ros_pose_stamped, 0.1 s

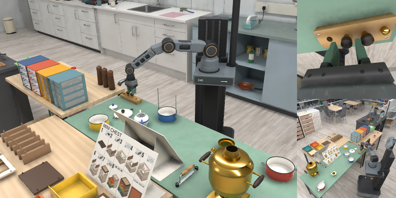R 256 -573 800, 0 1 -100, -50 -86 0, 39. Base. Camera 2273 201 1816, -85 -27 -45, -28 96 -6
pose: {position: {x: 0.2565, y: -0.5730, z: 0.8003}, orientation: {x: -0.965, y: 0.261, z: 0.001, w: 0.003}}
gripper: {position: 0.0394}
base: {forward: 0.0000, left: 0.0000, turn_left: 0.000}

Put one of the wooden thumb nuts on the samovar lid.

pose: {position: {x: 0.2566, y: -0.5737, z: 0.7845}, orientation: {x: -0.965, y: 0.261, z: 0.000, w: 0.002}}
base: {forward: -0.0001, left: 0.0000, turn_left: 0.000}
